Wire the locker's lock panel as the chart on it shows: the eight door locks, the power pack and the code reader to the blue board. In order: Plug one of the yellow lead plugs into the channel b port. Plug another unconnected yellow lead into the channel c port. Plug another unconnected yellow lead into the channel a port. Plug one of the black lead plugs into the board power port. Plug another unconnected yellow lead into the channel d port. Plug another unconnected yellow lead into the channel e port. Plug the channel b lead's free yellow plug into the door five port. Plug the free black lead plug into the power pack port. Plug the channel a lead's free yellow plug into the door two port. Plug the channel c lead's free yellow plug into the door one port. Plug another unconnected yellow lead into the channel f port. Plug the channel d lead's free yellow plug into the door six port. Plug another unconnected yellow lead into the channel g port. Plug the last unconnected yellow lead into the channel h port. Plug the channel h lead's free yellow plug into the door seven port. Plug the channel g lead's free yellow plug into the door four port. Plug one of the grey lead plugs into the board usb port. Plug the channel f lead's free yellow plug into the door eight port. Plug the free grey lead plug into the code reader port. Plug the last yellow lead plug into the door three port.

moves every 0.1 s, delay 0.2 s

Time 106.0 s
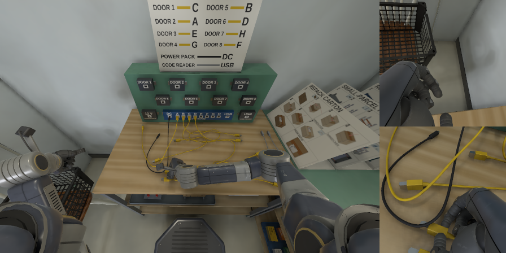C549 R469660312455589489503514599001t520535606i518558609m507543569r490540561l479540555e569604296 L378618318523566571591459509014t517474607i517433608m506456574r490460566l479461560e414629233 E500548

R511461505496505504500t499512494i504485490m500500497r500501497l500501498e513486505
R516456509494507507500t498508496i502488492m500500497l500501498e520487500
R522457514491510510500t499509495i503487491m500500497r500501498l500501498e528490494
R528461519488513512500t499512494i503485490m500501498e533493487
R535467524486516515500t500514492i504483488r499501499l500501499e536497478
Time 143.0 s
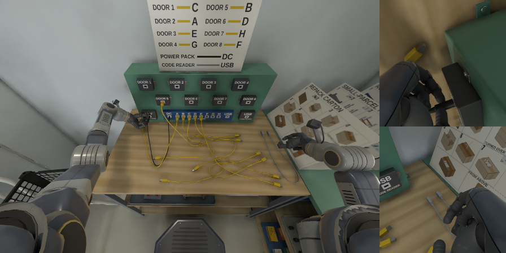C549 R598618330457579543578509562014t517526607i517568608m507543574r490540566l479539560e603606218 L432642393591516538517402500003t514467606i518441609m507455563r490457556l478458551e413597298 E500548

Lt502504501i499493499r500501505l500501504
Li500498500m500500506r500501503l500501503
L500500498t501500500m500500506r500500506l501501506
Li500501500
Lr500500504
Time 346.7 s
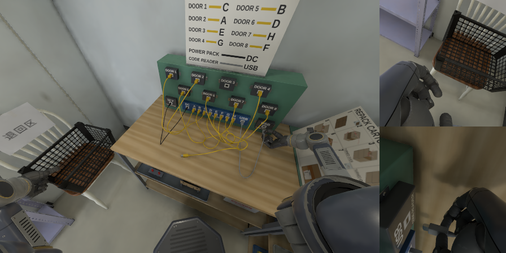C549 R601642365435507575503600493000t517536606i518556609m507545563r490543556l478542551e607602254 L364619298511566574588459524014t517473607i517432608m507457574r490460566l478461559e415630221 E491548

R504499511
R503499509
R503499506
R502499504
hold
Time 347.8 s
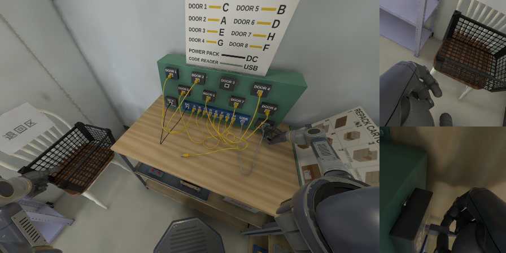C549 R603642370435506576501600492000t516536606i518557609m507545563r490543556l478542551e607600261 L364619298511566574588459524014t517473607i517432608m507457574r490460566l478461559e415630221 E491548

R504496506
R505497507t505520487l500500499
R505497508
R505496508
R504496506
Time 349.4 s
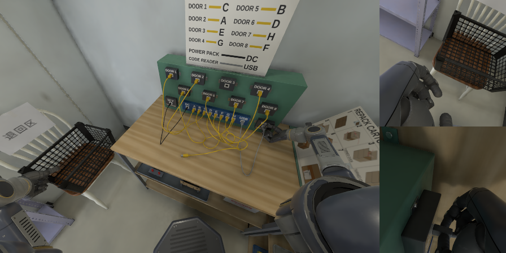C549 R604642372436507576501600492000t516537606i519557609m507545563r490543556l478542551e607599264 L364619298511566574588459524014t517473607i517432608m507457574r490460566l478461559e415630221 E491548

Rt500499500i500501500
Rt499497500i499503500
Rt500495502i499504500
Rt500494500i499506499m500500501r500499501l500500501
Rt501492501i499509499m500499505r500498503l500499503
Ri499507499m500500506r500498507l501497504
Rt502497501m500500506r500500505l501499504
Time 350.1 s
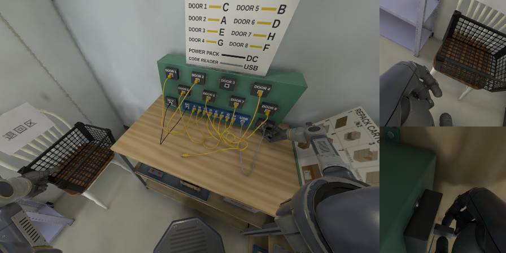C549 R605642373436507576501600492010t515530606i518565608m507545565r490542557l478541552e607599263 L364619297511566574588459524014t517473607i517432608m507457574r490460566l478461559e415630221 E491548

Rt501499500m499500506r500499503
R500500495m499499505r500500502l500500502e503498496
R502499490i500499500r500500502l500500502
R503494482501498499500r500500502
R503490474503496497500t500502500i500498500r500499503l501500503
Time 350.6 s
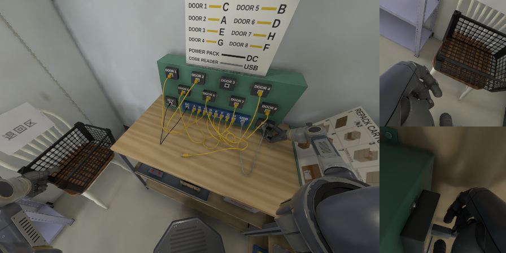C549 R605641371436507576501600492015t517526606i517568608m506544573r490541563l478539556e608598261 L364618297511566574588459524014t517473607i517432608m507457574r490460566l478461559e415629221 E491548

R501481468507491492500t500503499i500498499r500499502
R497471464511486488500t501500500i500499500
R491461465514481484500t501502499i501496499e505492467
R485454467516477480500t501507497i501492497m500500497r500500497l500500498e506488471
R477453472517476479500t500499500i500499500m501500500r500500499l500499500e504489476
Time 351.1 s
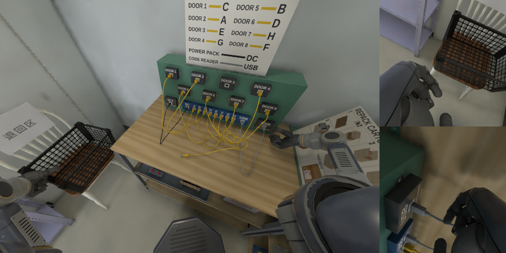C549 R604629353423509563519598510012t517528606i517566607m506544574r490540566l479539559e609598245 L364618298511566574588459524014t517473607i517432608m507457574r490460566l478461559e414629221 E491548

R468456477518476480500t500498501m500500501r500500501l500500501e502491481
R459460481517476481500
R452463485516477481500
R446469490515479482500
R443476494514481484500e504495505
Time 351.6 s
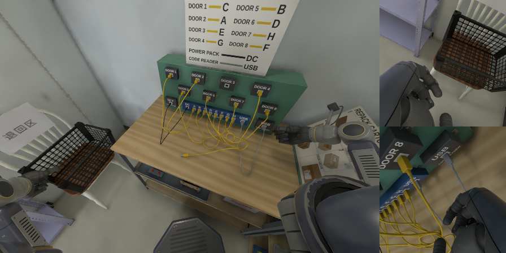C549 R581605340409531527541572556011t518528606i518565607m506544574r490540566l479539560e611593235 L364619298511566574588459524014t517473607i517432608m507457574r490460566l478461559e415629221 E491548

R441485497513483486500e504495511
R440494500511485488500e504498518
R438502503510487490500e503499526
R437507506509488491500
R437509506508489491500
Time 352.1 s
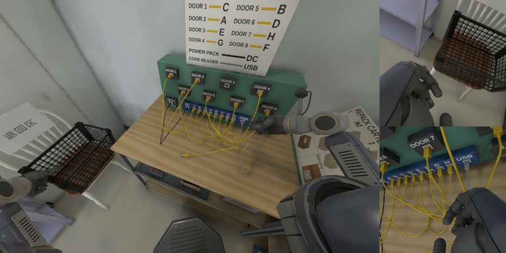C549 R547602340414550509535547581011t518528606i518565607m506544574r490540566l479539560e613591244 L364618298511566574588459524014t517473607i517432608m507457574r490460566l478461559e415629221 E491548

R437510506508489491500
R438511505509489490500e492497552
R439513504509489490500e487497553
R446520499509489490500e482503545
R454529493509488489500e480510534
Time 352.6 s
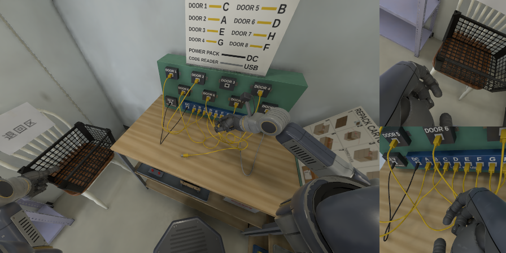C549 R514609343424565499522527594011t518528606i518565607m506544574r490540566l479539560e610590271 L364619297511566574588459524014t517473607i517432608m507457574r490460566l478461559e415630221 E491548

R463538486510487489500e482515520
R471546481511487488500e485518509
R477550479511487488500e485521502
R480551481510487489500e485522499
R484547487508490491500e486519498
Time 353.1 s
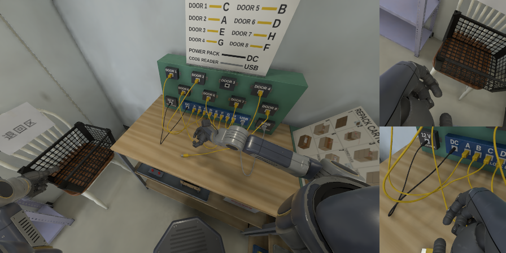C549 R497631335439579496503507600011t518528606i518565607m506544574r490540566l479539560e600598281 L364618297511566574588459524014t517473607i517432608m507457574r490460566l478461559e415629221 E491548

R488540492506493493500e487516499
R493529497504496496500e491511499
R497519501e494507499
R500509502e497503500
R501503501500500500500e499501500
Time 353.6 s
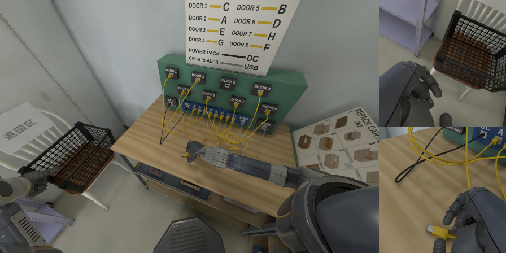C549 R492651332449586497492498600011t518528606i518565607m506544574r490540566l479539560e595606280 L365619297511566574588459524014t517473607i517432608m507457574r490460566l478461559e415629221 E491548

R501500500e499500500
Re499500501
hold
hold
R500502502501500499500t500499500i500502500
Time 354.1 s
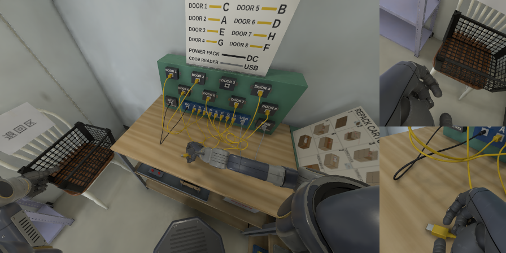C549 R492651332449586497492498600011t518528606i518565607m506544574r490540566l479539560e595606280 L364618297511566574588459524014t517473607i517432608m507457574r490460566l478461559e415629221 E491548

R499506505502500499500
R499510508503501499500
R499514510504501499500
R499516507503500499500
R500515502
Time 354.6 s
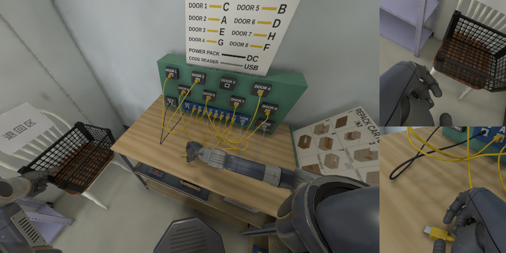C549 R491656336450587501492494600013t518527606i518567608m506544574r490540566l479539560e592609279 L364618297511566574588459524014t517473607i517432608m507457574r490460566l478461559e415629221 E491548

R501511500
R501506500501501500500t500504500i500496500
R500503499t500505500i500495500
hold
R501500499i501495500
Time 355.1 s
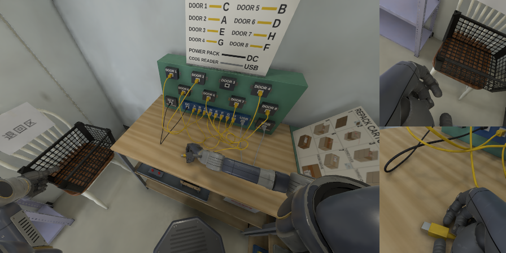C549 R491661337451587503493493599009t518530606i518565608m506544574r490540566l479539560e590612277 L364618297511566574588459524014t517473607i517432608m507457574r490460566l478461559e415629221 E491548

R501500499i501495500
Rt500501500i501495500
Rt500502499i500496498
Rt501511494i502488493m500500498r500500497l500500498
Rt502519489i504481488m500500497
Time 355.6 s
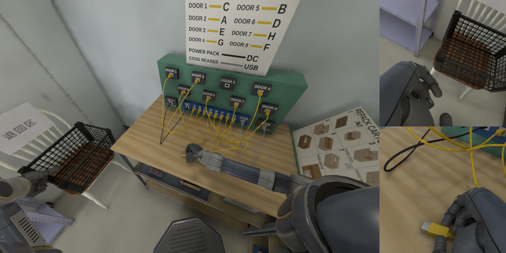C549 R491662337451587503493493599004t518532606i518560608m506544574r490540566l479539560e590612277 L364618297511566574588459524014t517473607i517432608m507457574r490460566l478461559e415629221 E491548

Rt503522488i505480487m500500497r500500497l501500497
Rt503522487m500500497r500500497
Ri505479486m500500497r500500497l501501498
R501500499m500500497r500500497l500500498
Rm500500497r500500497l500500498
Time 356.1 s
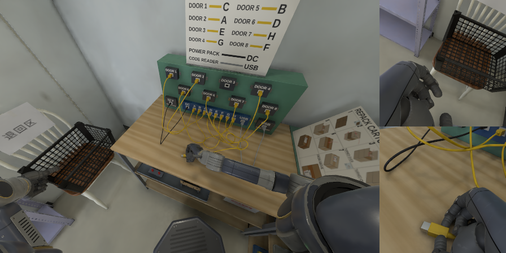C549 R491662337451587503493493599004t518533607i518559608m506544569r490540561l479540556e590612277 L364618297511566574588459524014t517473607i517432608m507457574r490460566l478461559e415629221 E491548

hold
Rm500500497r500501497l500501498
hold
R500498500
R500493499m500501498r499501499l500501498
R501485499
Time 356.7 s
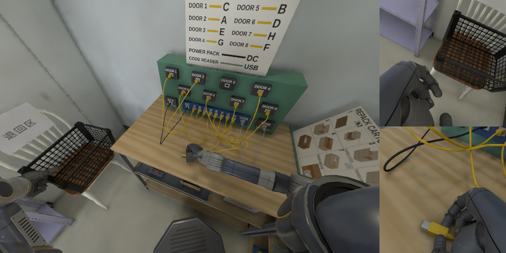C549 R491661337451587503493493599004t519533607i518559608m506544564r490541557l479541553e590612277 L364618297511566574588459524014t517473607i517432608m507457574r490460566l478461559e415629221 E491548

R502475500
R504465501499501500500r500501499e508483514
R507456501499502500500e509478516
R509449502499503500500e509478515
R511446503499505500500e508477516
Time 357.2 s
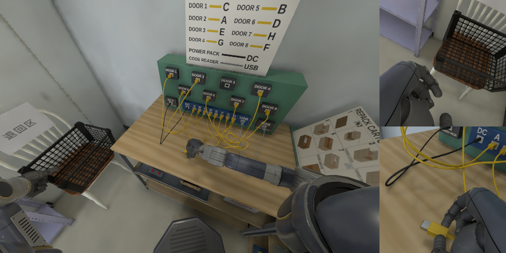C549 R493643338451587503495494600004t519533607i518559608m506545563r490542556l478542551e594605282 L365619297511566574588459524014t517473607i517432608m507457574r490460566l478461559e415630221 E491548

R513445505499508500500e506477517
R515445507499510500500e503478517
R516445508499512501500e500478518
R518446510499516501500e497476522
R521449513499520500500e492474525
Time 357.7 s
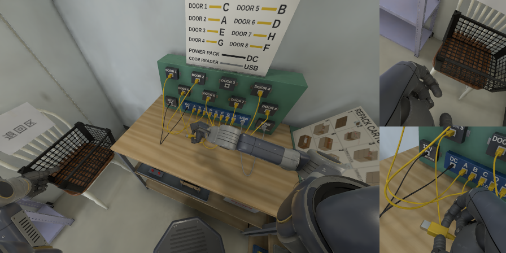C549 R501613342452587511514496599004t519533607i518559608m506545563r490542556l478542551e597593291 L364619297511566574588459524014t517473607i517432608m507457574r490460566l478461559e415629221 E491548

R522452517499524500500e487473527
R524457520499529501500e483471528
R525463522499532501500e482469527
R525469523499534500500e483458525
R524476525499536500500e485447521
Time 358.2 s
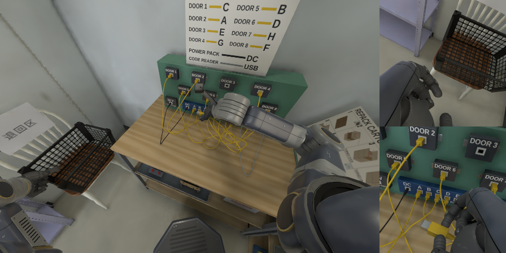C549 R513591351460587529556498583004t519533607i518559608m506545563r490542556l478542551e590577305 L364619297511566574588459524014t517473607i517432608m507457574r490460566l478461559e415629221 E491548

R524484526500537500500e483448517
R523490527500537500500e479454513
R522496527500537500500e478458510
R522500527500536500500e474466509
R521503528501535500500e471479510
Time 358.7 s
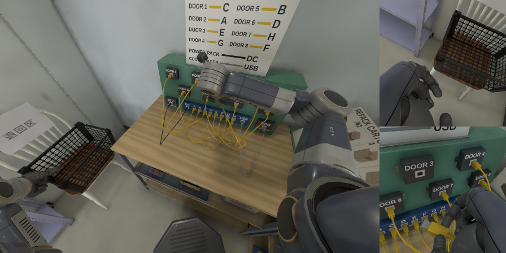C549 R528583368491587548598499521004t519533607i518559608m506545563r490542556l478542551e580551314 L365618297511566574588459524014t517473607i517432608m507457574r490460566l478461559e415629221 E491548

R520507528501532501500e470488510
R518509527500527501500e472496509
R515509524500520500500e476504508
R511509518500512500500e484506505
R508507511501505500500
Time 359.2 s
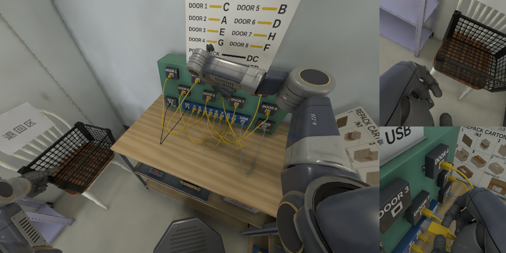C549 R539588383515587547596500471004t519533607i518559608m506545563r490542556l478542551e565546318 L365619297511566574588459524014t517473607i517432608m507457574r490460566l478461559e415630220 E491548

R505503505
R503500502500500500500
R501500500500500500500t501522486
hold
hold
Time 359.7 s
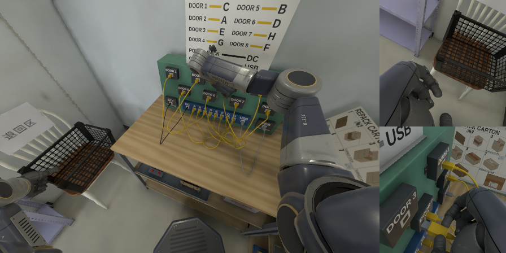C549 R540589386516587547595500468004t519533607i518559608m506545563r490542556l478542551e563547319 L365618297511566574588459524014t517473607i517432608m507457574r490460566l478461559e415629220 E491548

hold
R502499502499500499500
R504499506498499498500
R505499510497499498500
R505499512
R505499511499500499500
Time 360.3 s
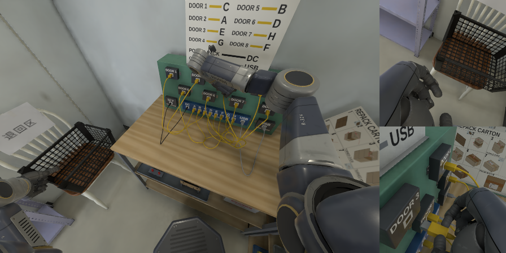C549 R541589389517588545595497469004t519533607i518559608m506545563r490542556l478542551e560547320 L365619297511566574588459524014t517473607i517432608m507457574r490460566l478461559e415629220 E491548

R505500509
R504500506
R503499504
hold
R502500503
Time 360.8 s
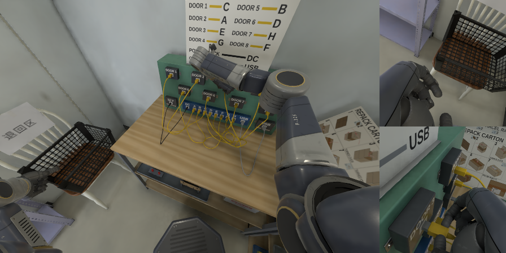C549 R543589393518588543595495469004t519533607i518559608m506545563r490542556l478542551e557548321 L365619297511566574588459524014t517473607i517432608m507457574r490460566l478461559e415629221 E491548

hold
hold
R501499502
R501499503
R502500505
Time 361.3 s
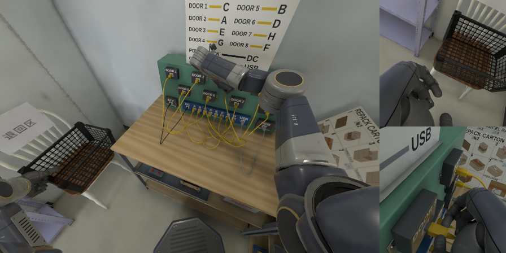C549 R543589394518588543595495469004t518533607i518559608m506545563r490542556l478542551e557548321 L365619297511566574588459524014t517473607i517432608m507457574r490460566l478461559e415629221 E491548

R502500507
R503500508
R503500509
R503501509
R503501508
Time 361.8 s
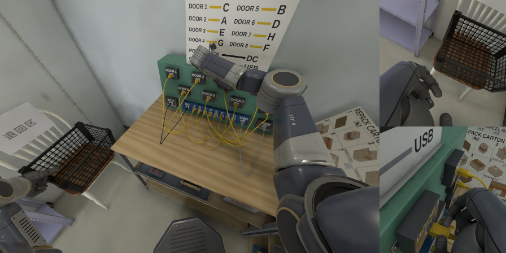C548 R544589396519588543595495469004t516533607i518560609m506545563r490542556l478542551e555548322 L365619298511566574588459524014t517473607i517432608m507457574r490460566l478461559e415630222 E491548

R503501507
hold
R501500501
R501500499
hold
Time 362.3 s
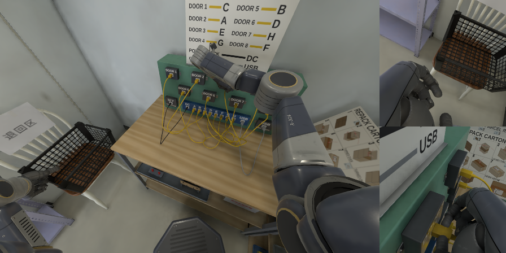C548 R544589397519588544595495469004t516533607i518560609m506545563r490542556l478542551e554548322 L364619298511566574588459524014t517473607i517432608m507457574r490460566l478461559e415629221 E491548

R501500499
hold
hold
R500500498t502512494i502488493
Rt499500500i500499500
Rt500498500i500501500
